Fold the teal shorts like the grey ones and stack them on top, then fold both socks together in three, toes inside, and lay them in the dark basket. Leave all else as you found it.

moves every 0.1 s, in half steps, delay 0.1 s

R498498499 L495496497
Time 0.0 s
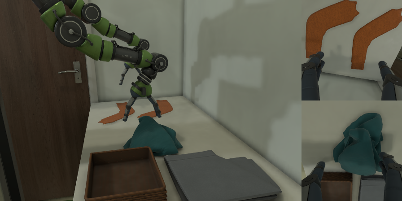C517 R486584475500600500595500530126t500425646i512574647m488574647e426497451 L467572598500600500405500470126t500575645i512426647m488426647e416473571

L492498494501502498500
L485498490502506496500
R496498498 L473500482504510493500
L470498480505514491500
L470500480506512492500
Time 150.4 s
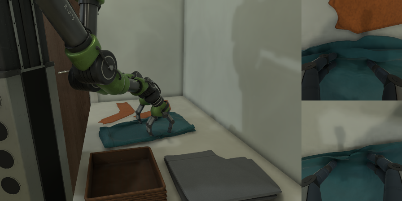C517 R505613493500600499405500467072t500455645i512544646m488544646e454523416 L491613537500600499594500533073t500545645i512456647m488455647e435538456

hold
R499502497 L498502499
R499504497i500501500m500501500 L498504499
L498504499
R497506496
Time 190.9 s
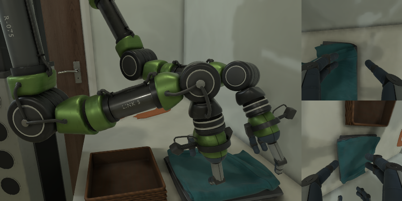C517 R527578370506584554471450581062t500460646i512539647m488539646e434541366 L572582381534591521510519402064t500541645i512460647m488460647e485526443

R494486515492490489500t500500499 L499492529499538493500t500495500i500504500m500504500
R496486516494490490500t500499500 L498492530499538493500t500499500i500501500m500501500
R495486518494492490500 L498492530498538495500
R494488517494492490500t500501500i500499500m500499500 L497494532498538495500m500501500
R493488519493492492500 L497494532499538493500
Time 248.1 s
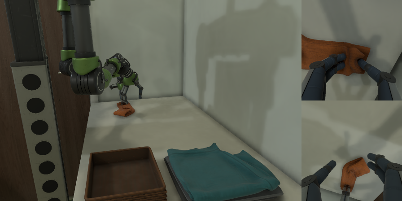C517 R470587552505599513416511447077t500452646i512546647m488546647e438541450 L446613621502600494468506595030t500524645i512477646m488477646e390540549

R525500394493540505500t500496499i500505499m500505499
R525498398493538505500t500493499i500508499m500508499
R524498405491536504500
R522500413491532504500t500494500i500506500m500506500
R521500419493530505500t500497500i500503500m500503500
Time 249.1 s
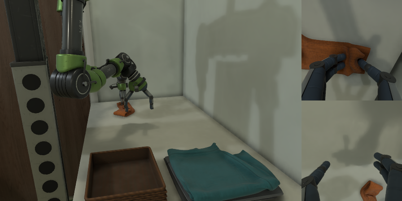C517 R481587512501600502400502495107t500437645i512561647m488561647e429538431 L446613621502600494468506595030t500524645i512477646m488477646e390540549

R509498460497514501500
R506500471497510501500i500501500
hold
hold
hold
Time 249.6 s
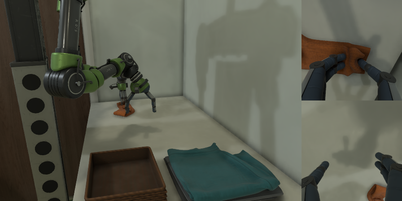C517 R483587505500600500400500505112t500435645i512564647m488564647e426537429 L446613621502600494468506595030t500524645i512477646m488477646e390540549

hold
hold
hold
R499500502
hold
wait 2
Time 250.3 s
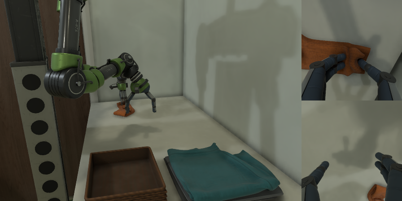C517 R483587505500600500400500505112t500435645i512564647m488564647e426537429 L446613621502600494468506595030t500524645i512477646m488477646e390540549

hold
L498502499
L498504499t500501501i500499501m500499501
L498506499i500498501m500498501
L499508497i500499500m500499500
L500506496t500496499i500504499m500504499
L501506494t500490497i500509498m500508498
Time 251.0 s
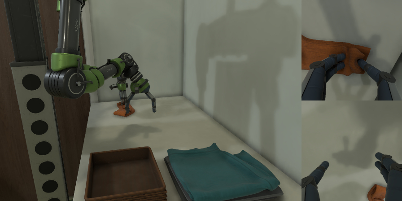C517 R483587505500600500400500505112t500435645i512564647m488564647e426537429 L446613621502600495468505595030t500524645i512477646m488477646e390540549

L501506494t500482494i500514496m500514496
L501504494t500478491i500518494m500518494
L499502493t500482492i500516494m500516495
L499502493t500488495i500512496
L499504493t500491497i500509497m500509497
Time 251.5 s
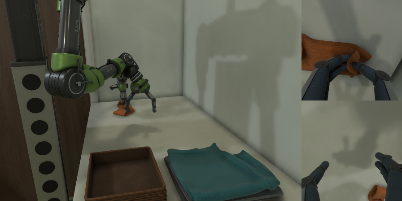C517 R483588505500600500400500505112t500435645i512564647m488564647e426537429 L447614620502600494468506595001t500508640i512490643m488490643e390540549

L501504494t500490496i500510497m500510497
L502504492t500488495i500511496m500511496
L500504491t500487494i500512496m500512496
L500504491i500512495m500512495
L500506491t500486493i500512495m500513495
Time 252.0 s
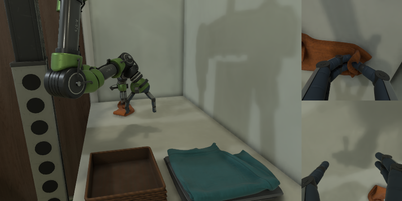C517 R483587505500600500400500505112t500435645i512564647m488564647e426537429 L447614619502600495468506595000t500508641i512491644m488491644e389540549

L502506492t500485493i500512495
L502504492
hold
Li500513495
L497506496
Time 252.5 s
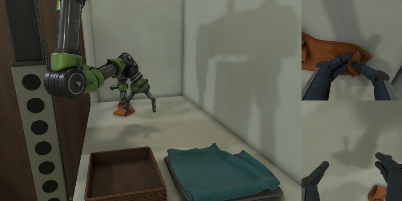C517 R483587505500600500400500505112t500435645i512564647m488564647e426537429 L448614618502600495468506595000t500508641i512492644m488491644e389540548

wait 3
Lt500484492
hold
hold
L497494496
L498482495
L499474493i500513494m500513494
L501468494m500514494
L502466492502500501500i500514494
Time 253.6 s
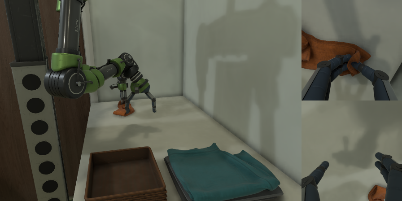C517 R483587505500600500400500505112t500435645i512564647m488564647e426537429 L447612617502600494468506595000t500507641i512492645m488491644e388540548

L503468490504502502500
L502468487
L503470486504504500500
L504470484506504501500i500514493
L505472482506504501500
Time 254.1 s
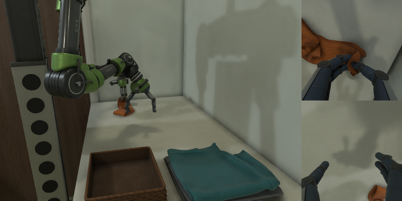C517 R483587505500600500400500505112t500435645i512564647m488564647e426537429 L448604615501600497469504595000t500507641i512492645m488491644e386540547

L505472482505504503500
L504474479505504503500
L504474479505504503500
L505476478506504501500
L505476478504504500500
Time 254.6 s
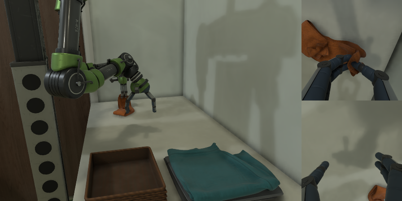C517 R483587505500600500400500505112t500435645i512564647m488564647e426537429 L449599611499600501473498596000t500507641i512492645m488491644e382539546

L506478476506504501500
L505478473506504501500
L505482473506504501500
L503488481
hold
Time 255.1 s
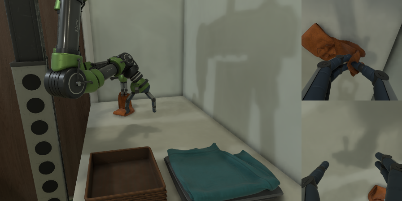C517 R483587505500600500400500505112t500435645i512564647m488564647e426537429 L451594606499600506476494597000t500507641i512492645m488491644e379538547

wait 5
L500500500
hold
hold
L502494492502504501500
L502490483506506501500
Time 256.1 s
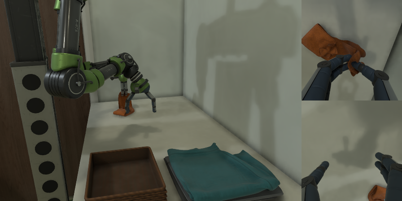C517 R483587505500600500400500505112t500435645i512564647m488564647e426537429 L451593605499600507476493597000t500507641i512492645m488491644e378538547

L503488477508508502500
L502488474508508502500
L502492474508506502500
L502494474508506502500
L504498475508506502500
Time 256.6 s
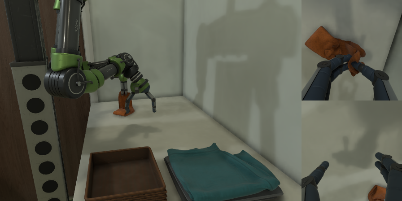C517 R483587505500600500400500505112t500435645i512564647m488564647e426537429 L452591600498599513481487597000t500507641i512492645m488491644e375538548

L504498475507508499500
L504502475507508499500m500514494
L504502475507508499500
L501506476508508502500
L501506476508508502500
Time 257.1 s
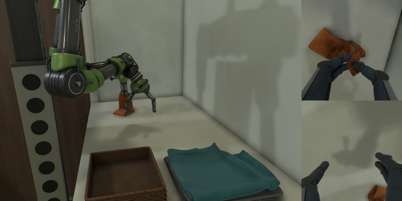C517 R483587505500600500400500505112t500435645i512564647m488564647e426537429 L453591595498598519487481597000t500507641i512492645m488491645e372537551

L503508477506508501500t500484492
L504508475507508499500
L503510477506508501500
L503512477508508502500m500515493
L503514477506508501500
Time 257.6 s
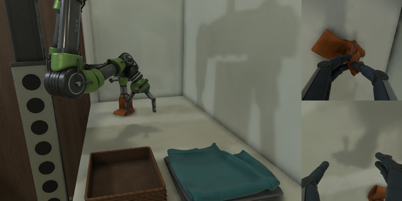C517 R483587505500600500400500505112t500435645i512564647m488564647e426537429 L454593590499597525493475597000t500507641i512492645m488491645e370537554

L503516477506508501500
L500518478506508501500
L499520479508508502500
L498522481506506501500
L500524482506506501500
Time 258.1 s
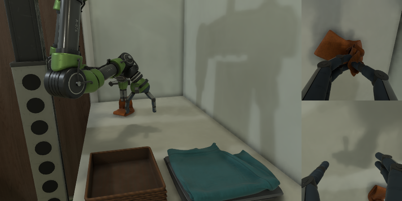C517 R483587505500600500400500505112t500435645i512564647m488564647e426537429 L454597585499595530500470595000t500507641i512492645m488491645e370537558

L501526485505506498500
L500526487505506498500
L500520491504504500500
L498510495
hold
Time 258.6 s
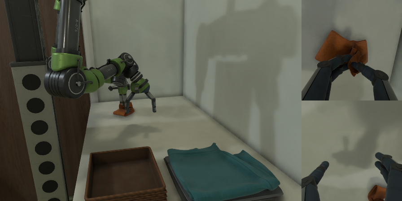C517 R483587505500600500400500505112t500435645i512564647m488564647e426537429 L454602582501594534503466594000t500507641i512492645m488491645e370537561

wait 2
L499500493
L497500487
L496500482499502497500
L496500482
L496502482
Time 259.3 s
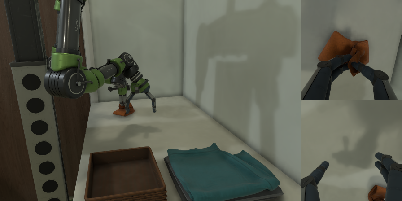C517 R483587505500600500400500505112t500435645i512564647m488564647e426537429 L454603580501594534504466594000t500507641i512492645m488491645e371537561

L496502482500502500500
L496504482
L496504482500504500500
L496506482
L498506483
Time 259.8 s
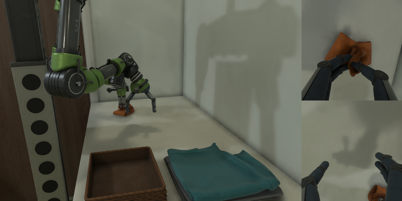C517 R483587505500600500400500505112t500435645i512564647m488564647e426537429 L453603576502594534505466594000t500507641i512492645m488491645e371537564

L497506489
L498502495
hold
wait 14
L499500497497502501500
L500498496t500485493i500514494m500514494
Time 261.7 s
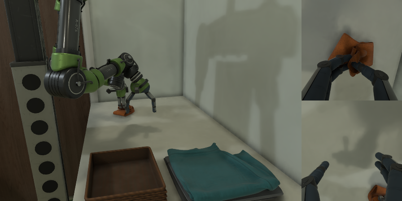C517 R483587505500600500400500505112t500435645i512564647m488564647e426537429 L453604574503594534506466594000t500507641i512492645m488491645e371537564

L499498493495500502500t500490496i500510496m500510496
L499498493495500502500t500501501i500500499m500501500
L499498493493500501500t500508503i500494501m500494501
L499498493t500511504i500491502m500492502
L499498493493500501500t500513503i500489502m500490501
